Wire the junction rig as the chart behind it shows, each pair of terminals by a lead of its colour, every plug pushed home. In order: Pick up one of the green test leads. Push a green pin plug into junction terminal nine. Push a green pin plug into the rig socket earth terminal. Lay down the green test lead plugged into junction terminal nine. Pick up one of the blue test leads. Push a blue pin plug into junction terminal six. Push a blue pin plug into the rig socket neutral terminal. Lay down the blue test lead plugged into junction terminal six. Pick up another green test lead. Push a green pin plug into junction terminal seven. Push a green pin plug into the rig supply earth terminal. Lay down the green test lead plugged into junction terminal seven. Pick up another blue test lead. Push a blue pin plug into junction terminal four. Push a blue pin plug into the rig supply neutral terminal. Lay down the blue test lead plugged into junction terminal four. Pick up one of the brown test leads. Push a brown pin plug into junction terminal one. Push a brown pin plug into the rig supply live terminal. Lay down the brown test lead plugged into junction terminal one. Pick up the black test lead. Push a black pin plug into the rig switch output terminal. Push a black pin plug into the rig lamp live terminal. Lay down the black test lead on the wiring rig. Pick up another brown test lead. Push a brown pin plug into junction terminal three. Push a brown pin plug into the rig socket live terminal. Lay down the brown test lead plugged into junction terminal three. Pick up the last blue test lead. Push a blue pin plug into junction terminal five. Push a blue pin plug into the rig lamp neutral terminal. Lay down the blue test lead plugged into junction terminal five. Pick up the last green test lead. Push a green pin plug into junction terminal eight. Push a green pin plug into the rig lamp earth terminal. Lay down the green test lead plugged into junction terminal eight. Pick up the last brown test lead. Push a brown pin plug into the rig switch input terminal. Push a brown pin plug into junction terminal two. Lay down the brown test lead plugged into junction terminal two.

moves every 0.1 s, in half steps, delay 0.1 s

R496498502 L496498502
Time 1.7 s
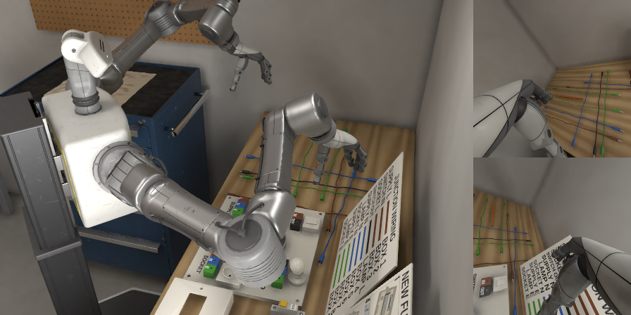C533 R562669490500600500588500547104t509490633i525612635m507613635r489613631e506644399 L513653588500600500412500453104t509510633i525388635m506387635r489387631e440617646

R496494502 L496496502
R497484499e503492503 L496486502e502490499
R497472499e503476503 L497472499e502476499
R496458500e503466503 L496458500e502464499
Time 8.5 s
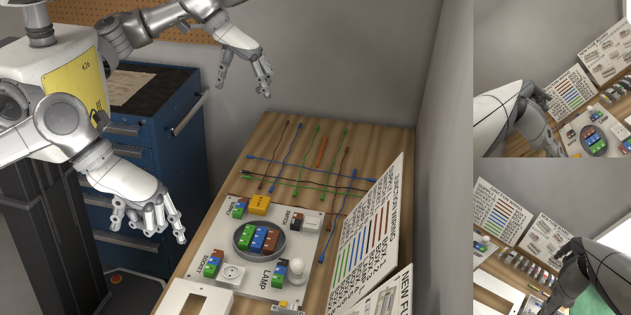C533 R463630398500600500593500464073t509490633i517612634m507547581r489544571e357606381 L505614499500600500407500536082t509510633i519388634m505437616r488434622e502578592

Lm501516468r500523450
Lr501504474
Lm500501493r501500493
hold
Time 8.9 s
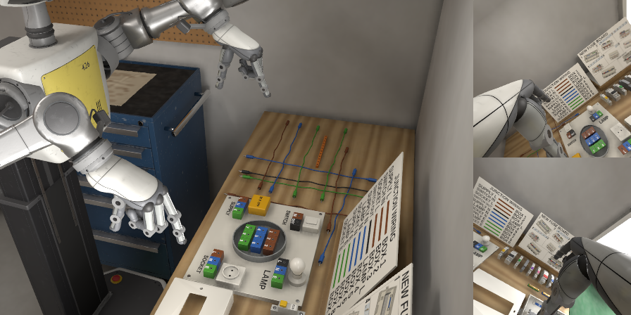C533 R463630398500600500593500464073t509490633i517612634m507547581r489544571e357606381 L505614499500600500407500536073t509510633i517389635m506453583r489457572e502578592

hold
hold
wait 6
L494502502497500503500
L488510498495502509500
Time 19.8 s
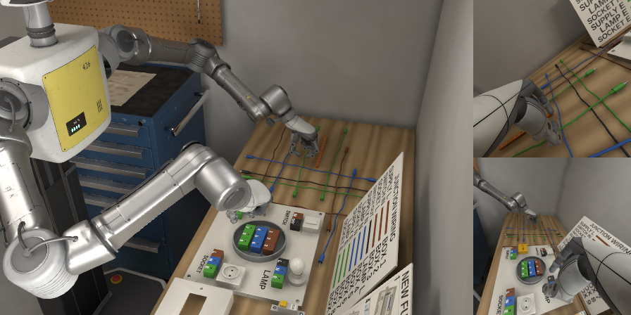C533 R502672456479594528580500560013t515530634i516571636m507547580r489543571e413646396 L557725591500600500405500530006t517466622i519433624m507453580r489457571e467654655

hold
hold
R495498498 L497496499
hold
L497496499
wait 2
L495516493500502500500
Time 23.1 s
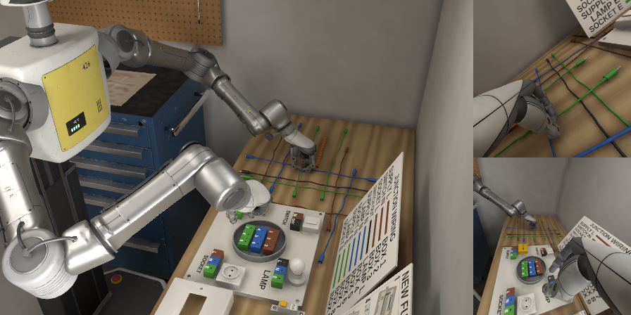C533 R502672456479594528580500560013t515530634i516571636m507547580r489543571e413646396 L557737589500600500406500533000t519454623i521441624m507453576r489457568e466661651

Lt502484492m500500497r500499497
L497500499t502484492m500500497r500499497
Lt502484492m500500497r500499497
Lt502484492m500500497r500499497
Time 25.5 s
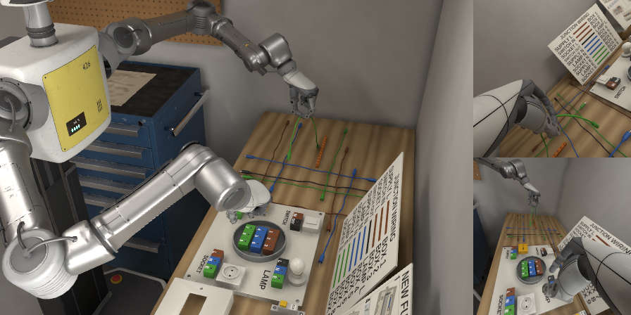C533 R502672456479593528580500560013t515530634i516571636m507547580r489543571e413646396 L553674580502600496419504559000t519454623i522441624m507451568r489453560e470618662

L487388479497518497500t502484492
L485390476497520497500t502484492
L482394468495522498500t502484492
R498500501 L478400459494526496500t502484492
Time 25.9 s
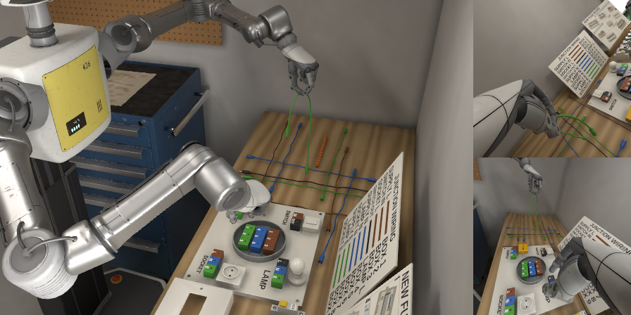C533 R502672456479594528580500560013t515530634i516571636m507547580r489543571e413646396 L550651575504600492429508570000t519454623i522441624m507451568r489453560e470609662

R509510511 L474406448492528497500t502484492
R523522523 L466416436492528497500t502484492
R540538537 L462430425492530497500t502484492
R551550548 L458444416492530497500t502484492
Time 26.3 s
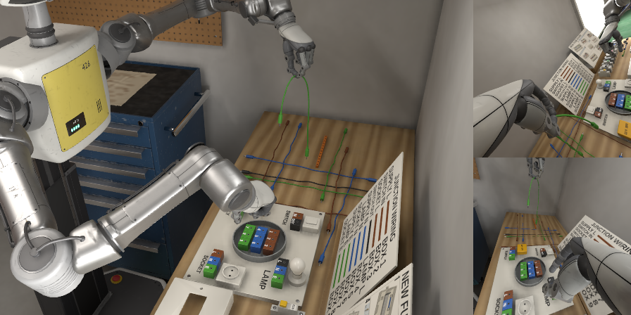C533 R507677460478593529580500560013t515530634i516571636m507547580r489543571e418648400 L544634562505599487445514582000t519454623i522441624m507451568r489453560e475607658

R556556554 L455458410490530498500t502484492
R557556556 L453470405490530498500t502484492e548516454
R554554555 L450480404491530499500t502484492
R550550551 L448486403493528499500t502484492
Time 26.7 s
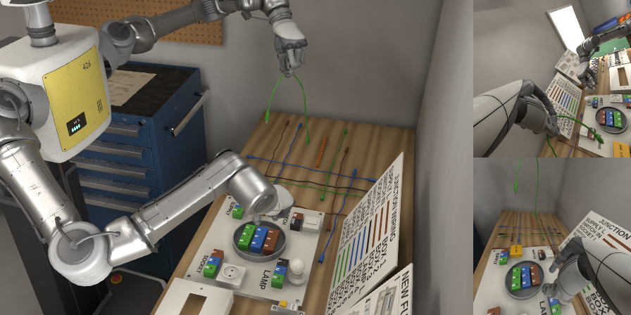C533 R519689471478593529580501560013t515530634i516571636m507547580r489543571e429654411 L535628543503598480464520591000t519454623i522441624m507451568r489453560e484609649

R538536538 L449492400492528497500t502484492
R524524525 L451494399490528498500t502484492
R509510511501502497500 L449494400490528498500t502484492
L449492400490528496500t502484492
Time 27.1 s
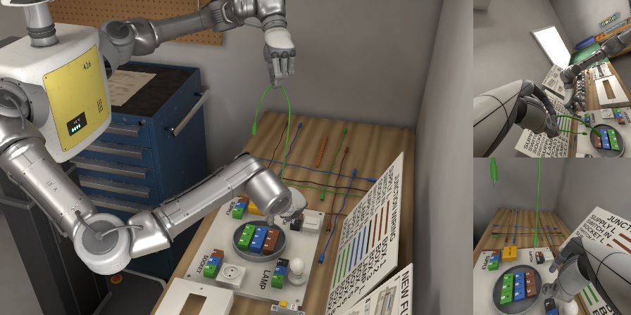C533 R525695477478593529580500560013t515530634i516571636m507547580r489543571e434656418 L525627522500597475484525595000t519454623i522441624m507451568r489453560e493615637

L449492400490528496500t502484492
L450494402492528497500t502484492e540518416
R497498499 L455494409492526497500t502484492e535512418
L458494418492522497500t502484492
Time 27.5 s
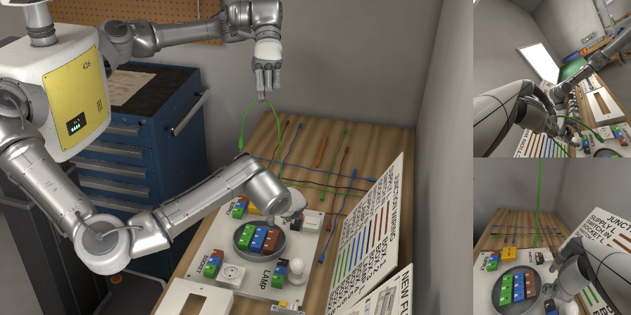C533 R525694477479593529580500560013t515530634i516571636m507547580r489543571e434656418 L515625502497595469503531595000t519454623i522441624m507451568r489453560e501618620

L462496431495516498500t502484492
L470494445495512498500t502484492
L481496465496508500500t502484492
L487496479497506499500t502484492
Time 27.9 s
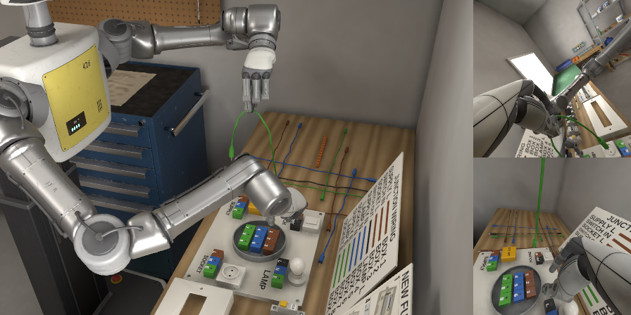C533 R525695477479593529580500560013t515530634i516571636m507547580r489543571e434656418 L509625490495594467513534593000t519454623i522441624m507451568r489453560e505620610

L492496491t502484492
Lt502484492
Lt502484492
Lt502484492
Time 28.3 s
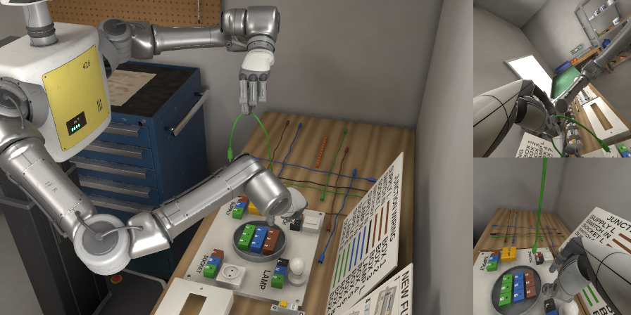C533 R525694477479593529580500560013t515530634i516571636m507547580r489543571e434656418 L508625489495594467514534593000t519454623i522441624m507451568r489453560e505620608

Lt502484492
Lt502484492
Lt502484492
L497500503t502484492
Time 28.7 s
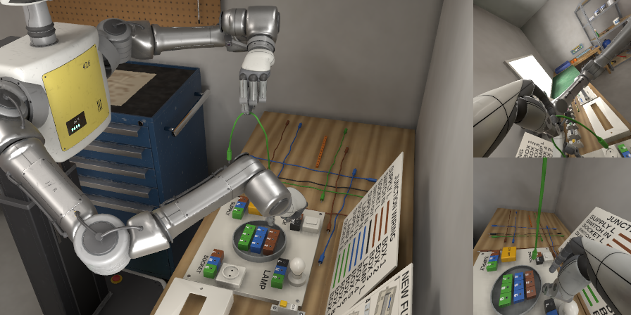C533 R525694477479593529580500560013t515530634i516571636m507547580r489543571e434656418 L508625489495594466514534593000t519454623i522441624m507451568r489453560e505620608

Lt502484492
Lt502484492
Lt502484492
Lt502484492
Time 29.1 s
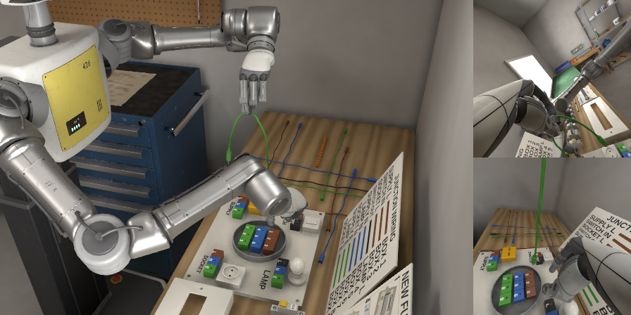C533 R525694477479593529580500560013t515530634i516571636m507547580r489543571e434656418 L508625489495594466514534593000t519454623i522441624m507451568r489453560e505620609

Lt502484492
Lt502484492
Lt502484492
Lt502484492
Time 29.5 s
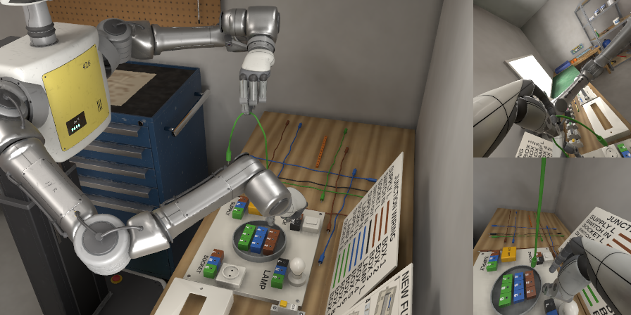C533 R525694477479593529580500560013t515530634i516571636m507547580r489543571e434656418 L508625489495594466514534593000t519454623i522441624m507451568r489453560e505620609

Lt502484492
Lt502484492
Lt502484492
Lt502484492
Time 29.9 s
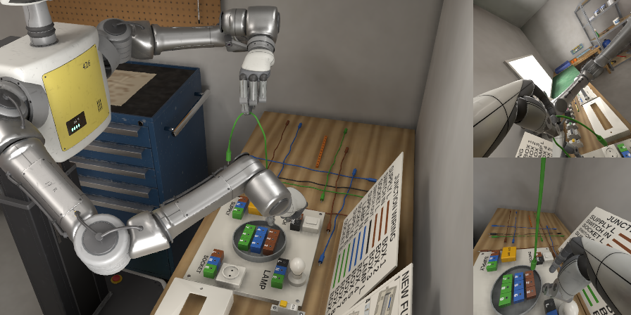C533 R525694477479593529580500560013t515530634i516571636m507547580r489543571e434656418 L508625489495594466514534593000t519454623i522441624m507451568r489453560e505620609

Lt502484492
Lt502484492
Lt502484492
Lt502484492
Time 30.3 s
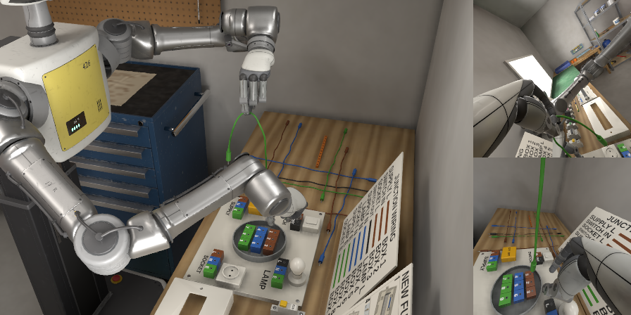C533 R525694477479593529580500560013t515530634i516571636m507547580r489543571e434656418 L508625489495594466514534593000t519454623i522441624m507451568r489453560e505620609

Lt502484492
Lt502484492
Lt502484492
Lt502484492
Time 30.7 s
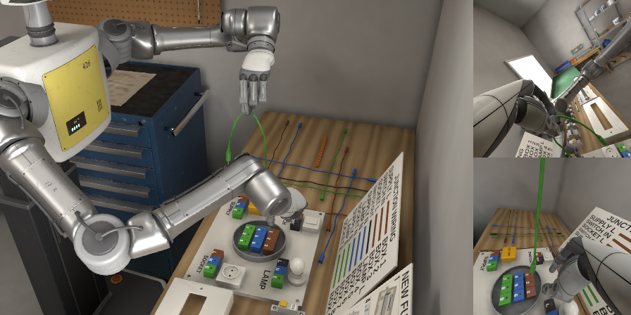C533 R525694477479593529580500560013t515530634i516571636m507547580r489543571e434656418 L508625489495594466514534593000t519454623i522441624m507451568r489453560e505620609

Lt502484492
Lt502484492
Lt502484492
Lt502484492
R493494505t500498500i500503500 Lt502484492
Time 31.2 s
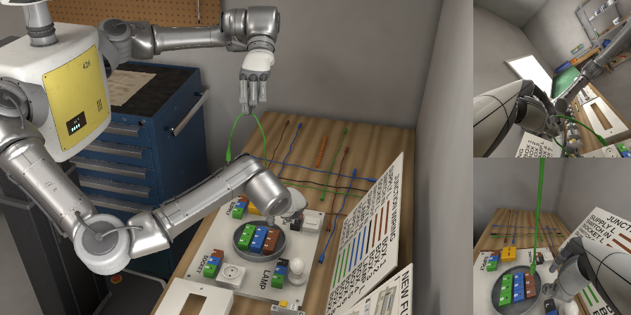C533 R525694477479593529580500560013t515530634i516571636m507547580r489543571e434656418 L508625489495594466514534593000t519454623i522441624m507451568r489453560e505620609

R487488514502500499500t499495500i500505500 Lt502484492
R479484526 Lt502484492
R472484536502500499500 Lt502484492
R473488533 Lt502484492
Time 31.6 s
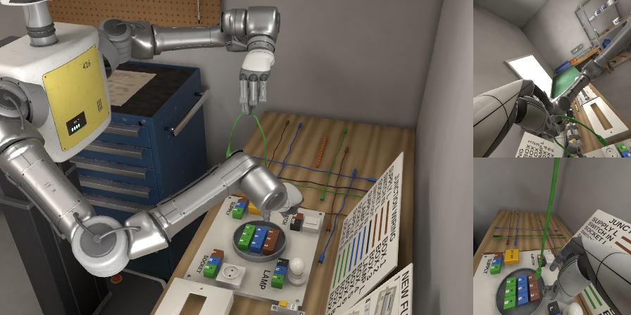C533 R522692482479593530580499560021t514525635i516576636m507547580r489543571e432657417 L508625489495594466514534593000t519454623i522441624m507451568r489453560e505620609

R481494526 Lt502484492
R488498514 L497498499t502484492
R492498508 Lt502484492
Lt502484492
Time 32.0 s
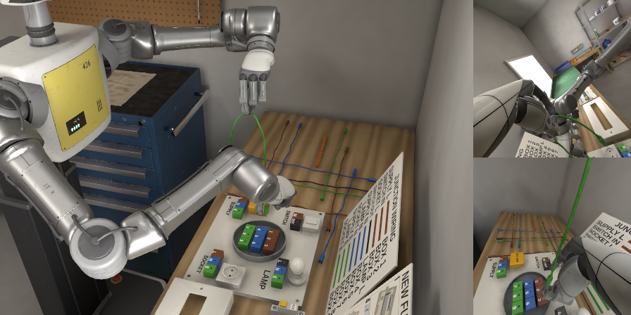C533 R519691486479593530580499560021t514525635i516576636m507547580r489543571e432658417 L508625489495594466514534593000t519454623i522441624m507451568r489453560e505620609

Lt502484492
Lt502484492
R497500497503500501500t501506500i500496500 Lt502484492
R494500492505500502500t501508500i500494500 Lt502484492
R494500492i500494500 Lt502484492
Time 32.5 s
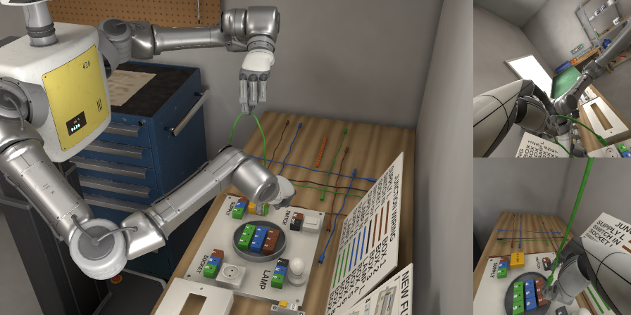C533 R519692485479593531580498560017t515528635i516574636m507547580r489543571e431658416 L508625489495594466514534593000t519454623i522441624m507451568r489453560e505620609

R496498495t501505500i500494500 Lt502484492
Rt501505500i500494500 Lt502484492
Rt501505500i501494500 Lt502484492
Rt501505500i501494500 Lt502484492
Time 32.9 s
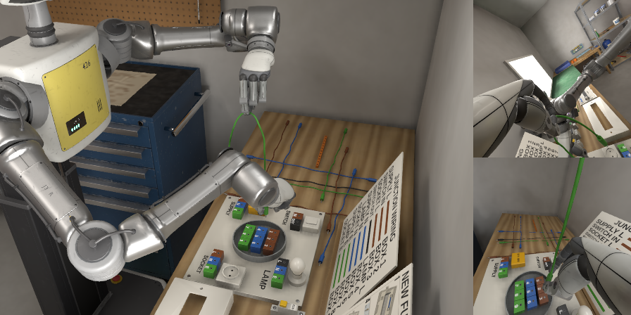C533 R519692484478592532580498560006t516535635i517567636m507547580r489543571e431658416 L508625489495594466514534593000t519454623i522441624m507451568r489453560e505620609

Rt501505500i501494500 Lt502484492
Rt501505500i500494500 Lt502484492
Rt501514495i502486494m500500499r500500499 Lt502484492
Rt503527488i505472486m500500496r500500497 Lt502484492
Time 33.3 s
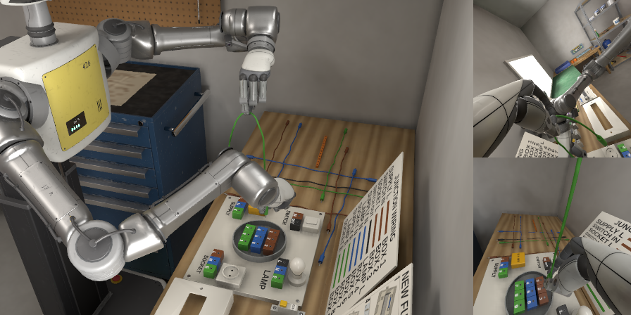C533 R519692484478592532580498560001t516538635i517562637m507547580r489543571e431658416 L508625489495594466514534593000t519454623i522441624m507451568r489453560e505620609

Rt505538480i508463478 Lt502484492
Rt504537480i507465479m500500497r500500497 Lt502484492
Rt505538480i508464479m500500497r500500497 Lt502484492
Rt504537481m500500497r500500497 Lt502484492
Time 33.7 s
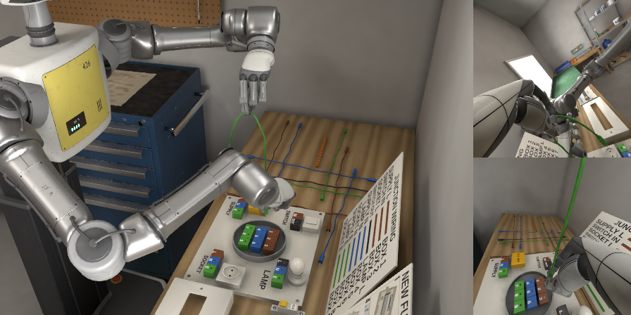C533 R519692484478592532580498560000t517540634i518561635m507548576r489543568e431658416 L508625489495594466514534593000t519454623i522441624m507451568r489453560e505620609

Rt504537481m500500497r500501497 Lt502484492
Rt505537481m500500497r500501497 Lt502484492
R491498504500502500500t505537481m500500497r500501497 L498502505t502484492
R482498508500504500500t505537481m500500497r500501497 L499510513t502484492
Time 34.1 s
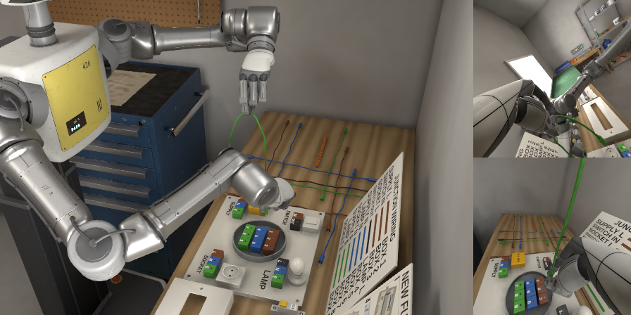C533 R519692484478592532580498560000t517540634i517561635m507548572r489544564e430658416 L508625489495594466514534593000t519454623i522441624m507451568r489453560e505620609

R467498514500506500500t505537481m500500497 L500520526t502484492
R452498520499510498500t505537481m500500497r500501498 L503530538t502484492
R447508523497512499500t504537481m500501498r500502499 L506542545t502484492
R449518524497512499500t504537481 L510556544t502484492
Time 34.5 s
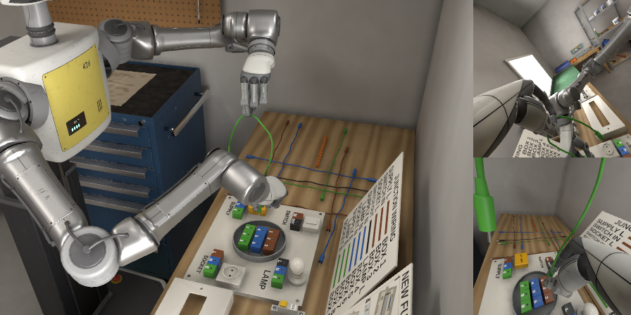C533 R512692488481592533584498555000t517540634i517561635m507548569r489546561e424662413 L510630495495594466514534593000t519454623i522441624m507451568r489453560e502624616

R460534519499510498500t504537481 L520570537t502484492
R474548511500510500500t504537481 L537586530t502484492
R487556505500508500500t504537481 L545592524t502484492
R494558502500508500500t504537481 L546592517t502484492
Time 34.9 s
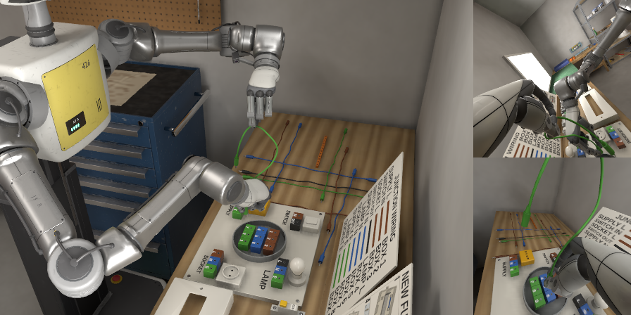C533 R505700491484593533588498548000t517540634i517561635m507549568r489547560e418670414 L515646502495594466514534593000t519454623i522441624m507451568r489453560e498633622

R496554502499506498500t504537481 L533578512t502484492
R496550500499506498500t504537481i508464479 L513560505t502484492e494526501
R496538500t504537481 L501540502t502484492
R496524500t504537481 L496524500t502484492
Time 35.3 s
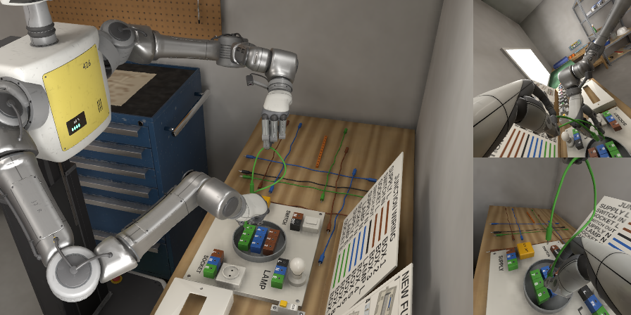C533 R505711491486593534590498544000t517540634i517561635m507549568r489547560e414676416 L521661504494594466514534593000t519454623i522441624m507451568r489453560e497640623

R497512499500502500500t504537481 L497512499t502484492
Rt504537481 Lt502484492
Rt504537481 Lt502484492
Rt504537481 Lt502484492
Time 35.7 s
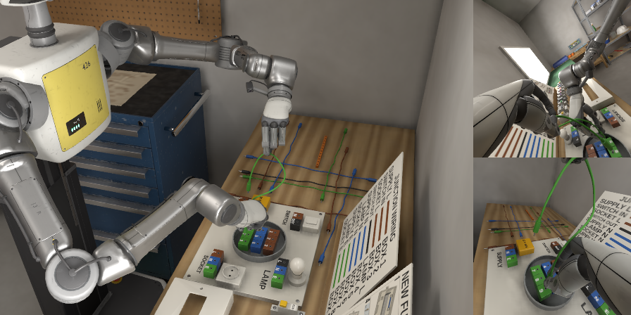C533 R505714491486593534590498543000t517540634i517561635m507549568r489547560e414677417 L522664504495594466514534593000t519454623i522441624m507451568r489453560e496641623

Rt504537481 Lt502484492
Rt504537481 Lt502484492
Rt504537481 Lt502484492
Rt504537481 Lt502484492
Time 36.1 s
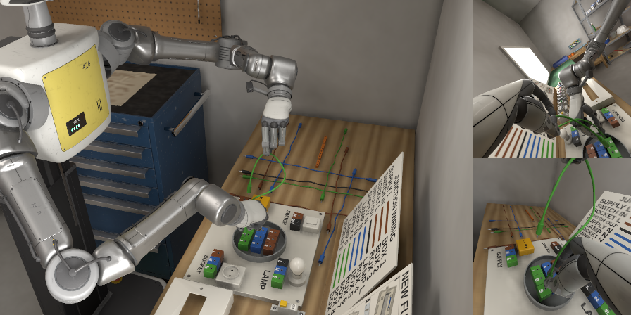C533 R505714491486593534590498543000t517540634i517561635m507549568r489547560e414677417 L522664504495594466514534593000t519454623i522441624m507451568r489453560e496641623

Rt504537481 Lt502484492
Rt504537481 Lt502484492
R498500501499500498500t504537481 Lt502484492
R500508500t504537481 Lt502484492
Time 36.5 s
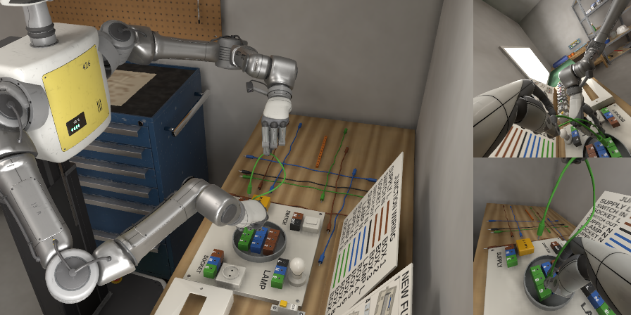C533 R505714491486593534590498543000t517540634i517561635m507549568r489547560e414677417 L522664504495594466514534593000t519454623i522441624m507451568r489453560e496641623

R498516501498500496500t504537481 Lt502484492
R498518501t504537481 Lt502484492
R498518501t504537481 Lt502484492
R497516499t504537481 Lt502484492
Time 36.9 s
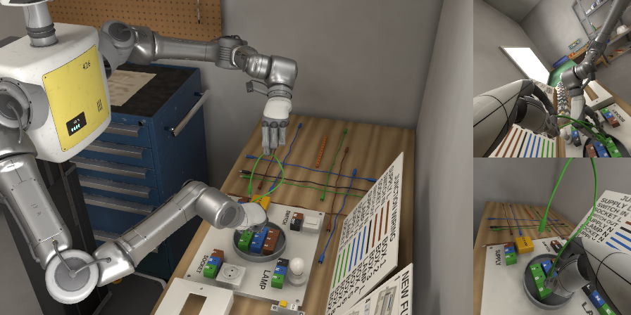C533 R505717491488594533590496543000t517540634i517561635m507549568r489547560e413678418 L522664504495594466514534593000t519454623i522441624m507451568r489453560e496641623

R497516499t504537481 Lt502484492
R497512499t504537481 Lt502484492
R497508499t504537481 Lt502484492
Rt505538481i508463479 Lt502484492
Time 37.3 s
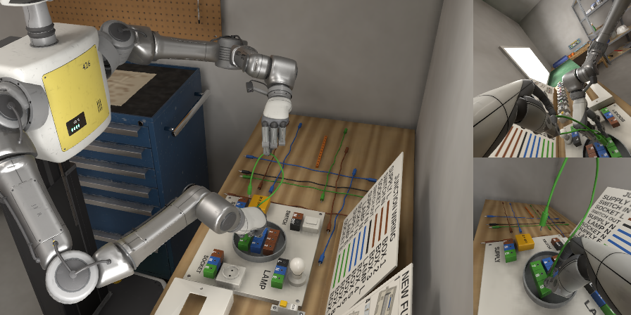C533 R505720491488594533590496543000t517540634i517561635m507549568r489547560e412679419 L521664504495594466514534593000t519454623i522441624m507451568r489453560e496641623

Rt505538481 Lt502484492
Rt505538481 Lt502484492
R498502501t505538481 Lt502484492
R498504501t505539479i508461477 Lt502484492
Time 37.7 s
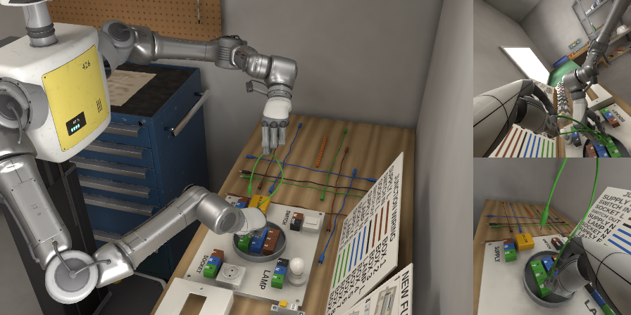C533 R505720491488594533590496543000t517540634i517561635m507549568r489547560e412679419 L521664504495594466514534593000t519454623i522441624m507451568r489453560e496641623

R497508499t506541478i509460476 Lt502484492
R495514498t506541478 Lt502484492
R495520498t506541478i509459475 Lt502484492
R495520498t506540478 Lt502484492
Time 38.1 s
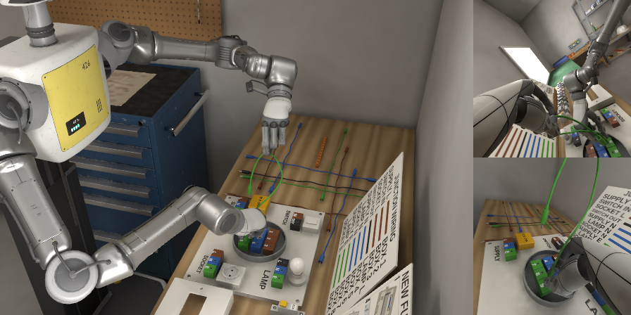C533 R505721491488594533590496543000t517541634i517561635m507549568r489547560e412680419 L521664504495594466514534593000t519454623i522441624m507451568r489453560e496641623

R495524498t506540478 Lt502484492
R495526498t505540478 Lt502484492
Rt505540478 Lt502484492
R495518498t506540478 Lt502484492
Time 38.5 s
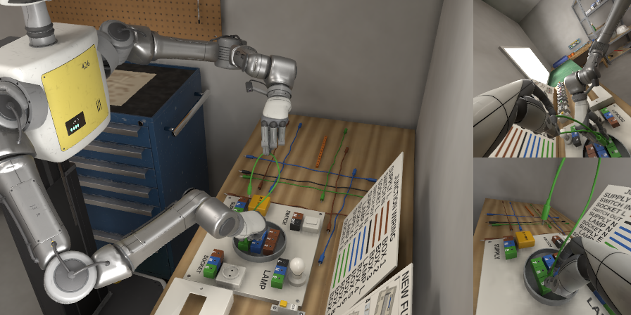C533 R504723491489593534590495543000t517541634i517561635m507549568r489547560e411681419 L521664504495594466514534593000t519454623i522441624m507451568r489453560e496641623

Rt505540478 Lt502484492
Rt505540478 Lt502484492
R497516499t505537481i508462478 Lt502484492
R497510499t503529487i506469485m500500499r500500499 Lt502484492
R498502501t502522492i504476490 Lt502484492
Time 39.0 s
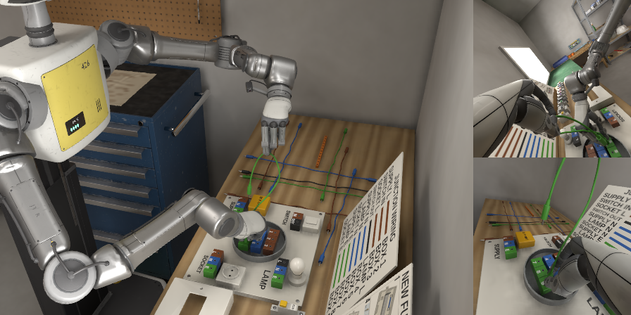C533 R505723491489593534590495543000t517541634i517561635m507549568r489547560e411681419 L521664504495594466514534593000t519454623i522441624m507451568r489453560e496641623

R500498500t502516495i503482494 Lt502484492
R500496500t501513496i501486495 Lt502484492
R498494501t501511496i500489496 Lt502484492
R498492501t501510497i501491497 Lt502484492
